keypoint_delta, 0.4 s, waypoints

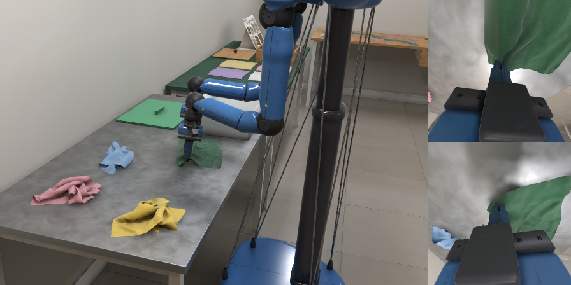R -87 758 1937, -14 99 0, 99 14 -1, 2. L -79 759 1695, -13 99 0, 99 13 -2, 4. Base. Camera 1612, 2 38 92, 100 -4 0

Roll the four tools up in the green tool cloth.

R500500500504500499495499499 L499499500504501501495500501 B500500500
